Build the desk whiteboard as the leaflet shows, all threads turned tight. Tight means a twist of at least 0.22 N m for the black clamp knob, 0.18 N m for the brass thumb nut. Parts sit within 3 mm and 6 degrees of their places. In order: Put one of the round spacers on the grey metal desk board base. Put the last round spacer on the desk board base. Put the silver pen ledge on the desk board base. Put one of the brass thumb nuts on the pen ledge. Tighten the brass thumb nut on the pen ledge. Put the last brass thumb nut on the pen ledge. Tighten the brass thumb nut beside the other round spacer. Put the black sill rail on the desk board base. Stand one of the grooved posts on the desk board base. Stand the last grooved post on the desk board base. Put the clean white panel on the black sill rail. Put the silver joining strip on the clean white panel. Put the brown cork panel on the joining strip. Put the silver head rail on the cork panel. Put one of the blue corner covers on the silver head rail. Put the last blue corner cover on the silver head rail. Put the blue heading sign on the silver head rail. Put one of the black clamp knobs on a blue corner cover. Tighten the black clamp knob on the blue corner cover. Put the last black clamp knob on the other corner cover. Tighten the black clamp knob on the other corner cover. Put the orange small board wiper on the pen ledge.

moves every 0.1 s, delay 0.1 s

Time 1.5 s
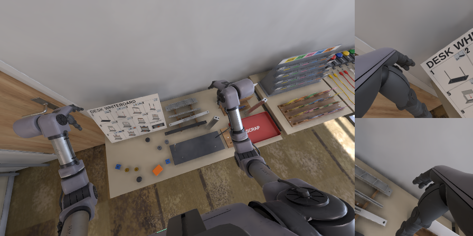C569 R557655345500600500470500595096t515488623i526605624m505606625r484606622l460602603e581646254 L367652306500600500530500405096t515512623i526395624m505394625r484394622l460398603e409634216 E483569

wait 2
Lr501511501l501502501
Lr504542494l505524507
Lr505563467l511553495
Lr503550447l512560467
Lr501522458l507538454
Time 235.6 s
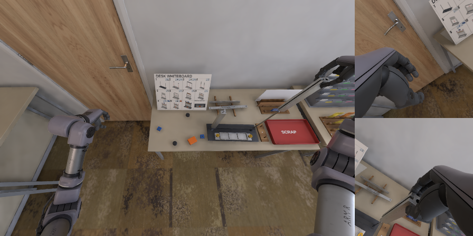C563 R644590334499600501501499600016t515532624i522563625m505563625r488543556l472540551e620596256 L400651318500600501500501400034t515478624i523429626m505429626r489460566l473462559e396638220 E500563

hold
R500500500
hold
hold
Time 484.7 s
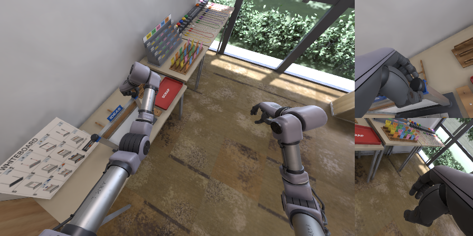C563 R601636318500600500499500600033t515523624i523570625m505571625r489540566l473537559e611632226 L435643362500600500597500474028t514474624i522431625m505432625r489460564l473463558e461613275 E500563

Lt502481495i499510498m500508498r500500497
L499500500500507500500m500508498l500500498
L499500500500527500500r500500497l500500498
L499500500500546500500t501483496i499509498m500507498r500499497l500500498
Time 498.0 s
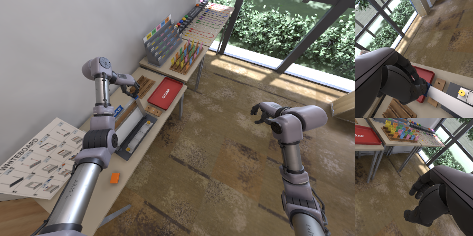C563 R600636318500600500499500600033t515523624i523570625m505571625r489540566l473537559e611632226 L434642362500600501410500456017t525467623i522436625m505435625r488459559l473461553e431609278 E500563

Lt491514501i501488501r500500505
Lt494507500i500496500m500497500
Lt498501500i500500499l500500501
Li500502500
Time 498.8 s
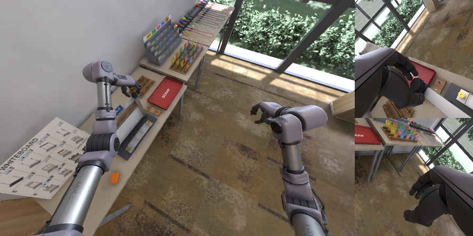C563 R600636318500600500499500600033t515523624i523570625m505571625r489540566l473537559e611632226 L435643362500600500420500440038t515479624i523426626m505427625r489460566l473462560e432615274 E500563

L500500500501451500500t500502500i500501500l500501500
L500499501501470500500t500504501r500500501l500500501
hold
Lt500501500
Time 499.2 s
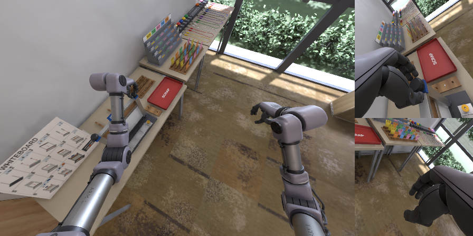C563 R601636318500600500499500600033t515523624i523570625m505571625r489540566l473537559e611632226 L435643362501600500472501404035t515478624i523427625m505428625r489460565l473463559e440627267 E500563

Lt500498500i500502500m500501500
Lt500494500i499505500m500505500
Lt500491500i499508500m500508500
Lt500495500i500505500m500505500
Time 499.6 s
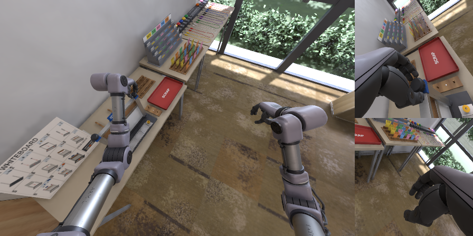C563 R601636318500600500499500600033t515523624i523570625m505571625r489540566l473537559e611632226 L435643362500600500473500404032t515477625i523430625m505430625r489460566l473462560e441627267 E500563

Lt501492498i500504499m500503499l500500499
Lt502475491i499512496m500510495r500500498l500500498
Lt505460482i498520493m500518492r500500497l500500497
Lt505457478i498523491m500520490
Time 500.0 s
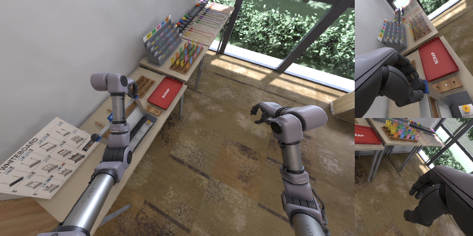C563 R601636318500600500499500600033t515523624i523570625m505571625r489540566l473537559e611632226 L435643362500600500472500404025t515473624i522432625m505433625r489460565l473462559e441627267 E500563

L500501500500501500500t506457479i498524491m500521490r500500497l500500498
L500502500500511500500t505462482r500500497l500500498
L500504499499522500500t505463481i498519493m500519491l500500498
L501504499499530500500t504465482i499518493r500500497l500500498
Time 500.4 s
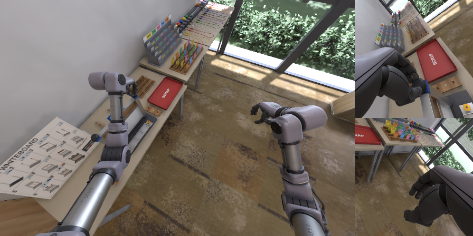C563 R601636318500600500499500600033t515523624i523570625m505571625r489540566l473537559e611632226 L434642362500600501462500407017t517468623i522436624m505435625r489460561l473462556e439626267 E500563

L502505498500533500500t502468484i499517494m500516492l500500498
L503505498500533500500t500471487i499516495m500514493r500499497l500499498
L504505497499533499500t498474489i499515495m500512494l500499498
L505506496499531499500t496476490i499514495r500499498l500499498
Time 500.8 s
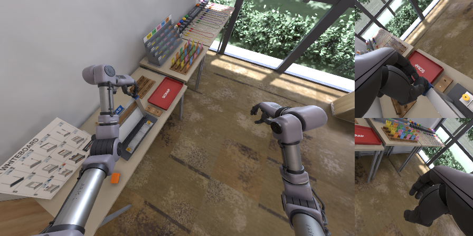C563 R600636318500600500499500600033t515523624i523570625m505571625r489540566l473537559e611632226 L433642363499600501421500439015t523466622i522434625m505438625r488459558l473462553e432615274 E500563

L505506495499525499500t495478491i499514495m500509495r500499498
L505506494499516499500t494480493i499513496m500508496r500499499l500499499
Lt492481493r500499499
Lt497485495i499511497m500503499l500499499
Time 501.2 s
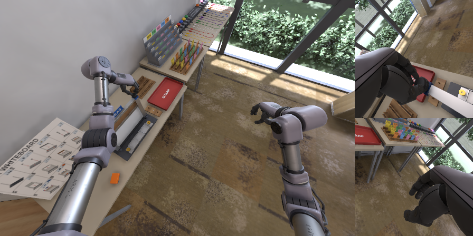C563 R600636318500600500499500600033t515523624i523570625m505571625r489540566l473537559e611632226 L434641363500600501409501457010t520463622i522436624m505442622r488458556l472461551e431608278 E500563

Lt498491497i500506499m500498501l500499500
Lt499496499i500503500m500494503r500500502l500500501
Lt498502500i500499500m500493502r500501503l500501502
L503509496499500500500t498503500m500494502r500501503l500501502
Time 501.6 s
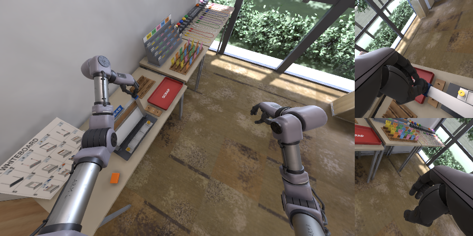C563 R600636318500600500499500600033t515523624i523570625m505571625r489540566l473537559e611632226 L434641362500600501409501458009t517464623i522438624m505442623r488457557l472460552e431608278 E500563

L503509496499498500500t498507501i501495501m500491502r500502504l500501504
L503509496499496500500t499513502i501490501m500487503r500501506l500501505
L502509497499496500500t499515502i501490501m500486503r500501506l500501505
L501509497499497500500t500516502m500487503r500501505l500501504
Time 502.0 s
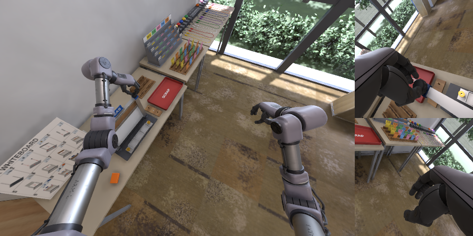C563 R600636318500600500499500600033t515523624i523570625m505571625r489540566l473537559e611632226 L435641362500600501411501455021t515467622i522431625m505433624r489459563l473462557e431610277 E500563

L500509497499498500500t500517503m500496501
Lt500519503r500500501
Lt501520503
Lt500510501
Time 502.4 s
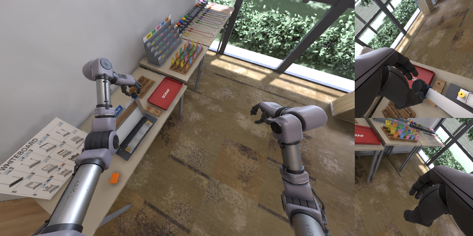C563 R601636318500600500499500600033t515523624i523570625m505571625r489540566l473537559e611632226 L435643362500600500412500453041t515482624i523427625m505426626r489460566l473462560e431610277 E500563

L500499500t500497500
L500498501500498500500t500495500i500501500m500502500
L500500500500480500500t500493500
L500500501500459500500t500493499i500503500m500504499l500500499
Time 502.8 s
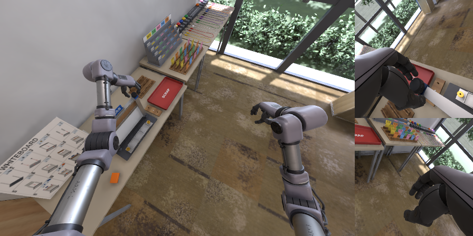C563 R601636318500600500499500600033t515523624i523570625m505571625r489540566l473537559e611632226 L435643362500600500415500448042t515483625i523427625m505427626r489460566l473462560e431611276 E500563

L501500500500449500500t500498500i500501500m500501500l500500499
L501499501500450500500t500498500l500501500
L500499502501468500500i500499500m500499500l500500501
Lt500499500m500499500
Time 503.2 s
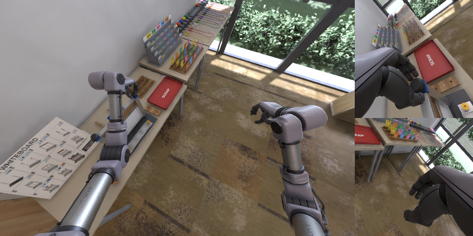C563 R601636318500600500499500600033t515523624i523570625m505571625r489540566l473537559e611632226 L435643362501600500468500405036t515479624i523428625m505428625r489460566l473463559e438625268 E500563

L499499500500498501500
L500500500t500498500i500501500m500501500
Lt500495500i500505500m500505500
Lt500492500i499508500m500509500
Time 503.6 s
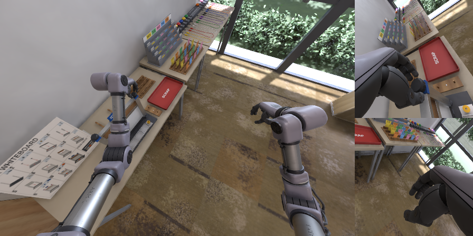C563 R601636318500600500499500600033t515523624i523570625m505571625r489540566l473537559e611632226 L435643362500600500473500404034t515478624i523429625m505428625r489460566l473462560e441626267 E500563

Lt499500500i500505500m500505500
Lt500501500i500499500
Lt501483496i499507498m500507497r500500499l500500499
Lt504465488i499515495m500514494r500500497l500500497
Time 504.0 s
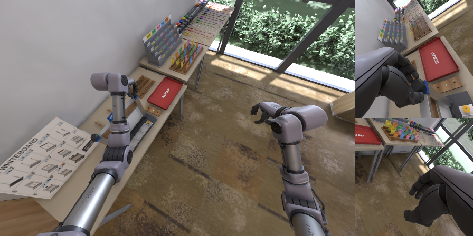C563 R601636318500600500499500600033t515523624i523570625m505571625r489540566l473537559e611632226 L435643362500600500473500404029t515477625i522432625m505434626r489460566l473462560e441626267 E500563

Lt504462484i499519494m500517492
L500500500500501500500t504466486i499517494m500516493r500500497l500500497
L500503500500510500500t503475491i499510497m500513494r500500497l500500498
L500504500500522500500t502482494i499508498m500510496l500500498
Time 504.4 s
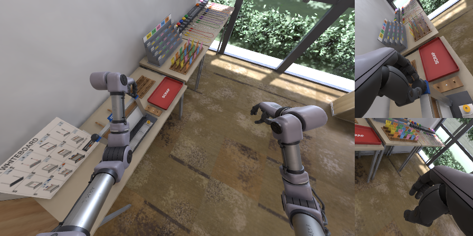C563 R601636318500600500499500600033t515523624i523570625m505571625r489540566l473537559e611632226 L435642362499600500470500404017t515468623i522437624m505435625r489460563l473462556e441626267 E500563

L501504500500529499500t500488497i500506499m500507497r500500497l500499498
L502505500500532499500t497494498i500503499m500504498r500499498
L503505499499532500500t494499500i500500499m500500499r500499500l500499500
L502506498499533500500t496499500r500499502l500500501
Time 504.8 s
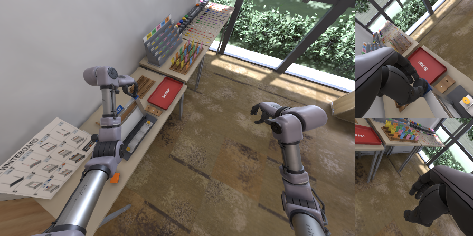C563 R600636318500600500499500600033t515523624i523570625m505571625r489540566l473537559e611632226 L434641362499600500434500425017t519468623i522436625m505436625r488459559l473462554e434621271 E500563

L501505499500530499500t497497500m500501500r500500502
L500505500500525499500t497499500i500500501l500500501
L500505500500516499500r500501501l500500501
Li500501500m500502499
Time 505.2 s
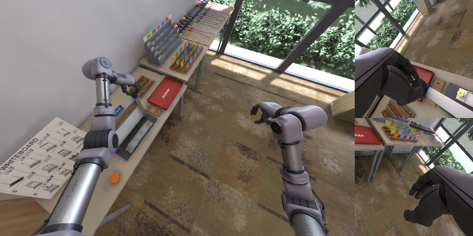C563 R600636318500600500499500600033t515523624i523570625m505571625r489540566l473537559e611632226 L434642362500600500410499456019t519469623i522435625m505435625r489459561l473462555e431609278 E500563

Lr500500501
Ll500500501
hold
L500505499500499500500t499499500m500501500
L500505498500497500500t500501500i500499500m500499500l500500499
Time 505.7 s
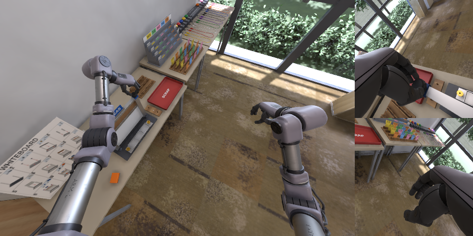C563 R601636318500600500499500600033t515523624i523570625m505571625r489540566l473537559e611632226 L435642362500600500409500459020t519470623i522435625m505435625r489459563l473462557e431607279 E500563

L500505498500495500500
L501505499500495500500t500502500i500499500m500499500
L501505499i500498500m500499500
Lt500503500i500496500m500497500
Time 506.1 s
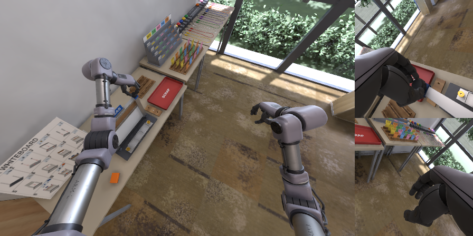C563 R601636318500600500499500600033t515523624i523570625m505571625r489540566l473537559e611632226 L434642362500600500412500453022t519471623i522435624m505434624r489459563l473462556e431610277 E500563

Lt499508501i501492501m500492501l500500501
Lt497510501i501491501m500491501r500501502l500501502
Lt496510501i501494501m500495501r500501503l500501503
L500499500t497504500i500499500m500499500
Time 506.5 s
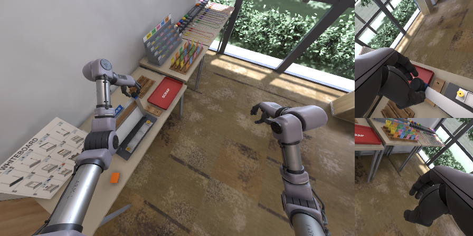C563 R601636318500600500499500600033t515523624i523570625m505571625r489540566l473537559e611632226 L435643361500600500412500453038t518479624i523426625m505426625r489460564l473462557e431611277 E500563

L500493500t498500500
L500485500t499497500m500502500r500500501l500500501
L500476501t500497500m500501500
L500467500t501489499i500505500m500505499r500499499l500500499
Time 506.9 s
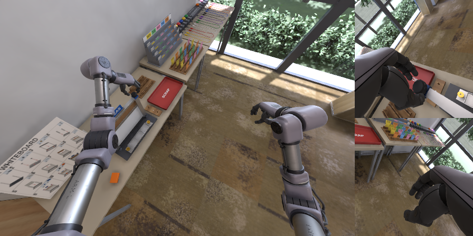C563 R601636318500600500499500600033t515523624i523570625m505571625r489540566l473537559e611632226 L435639362500600500412500453039t515480624i523426625m505427625r489460566l473463559e431610277 E500563

L500458500t500498500i500502500m500501500r500499500l500500501
L500452500t500494499i500503499m500504499l500500499
L500451501t499504500i500499500m500499500r500500501l500500501
L500453500t500503501
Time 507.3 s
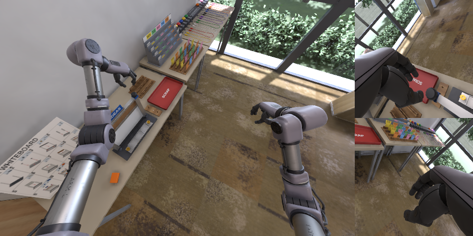C563 R601636318500600500499500600033t515523624i523570625m505571625r489540566l473537559e611632226 L435620362500600500412500453029t515474624i523430625m505430625r489459566l473463559e431603281 E500563

L500464500t500504501m500498501
L500476500
L500490500
hold
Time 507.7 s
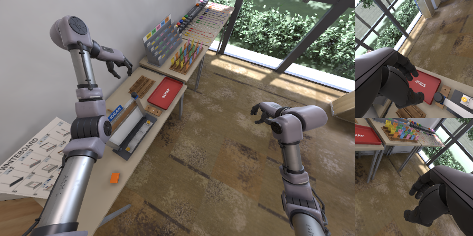C563 R601636318500600500499500600033t515523624i523570625m505571625r489540566l473537559e611632226 L435606362500600500412500453035t515478624i523428625m505428625r489460566l473463560e431594284 E500563

L500500500
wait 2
B502498502
B506494505
B512488508
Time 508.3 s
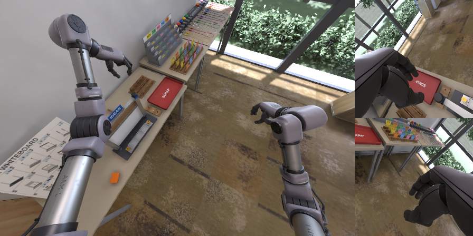C563 R600636318500600500499500600033t515523624i523570625m505571625r489540566l473537559e612632227 L435605362500600500412500453035t515478624i523428625m505428625r489460566l473463560e431593285 E500563

B517483511
B523478515
B527474518
B532470522
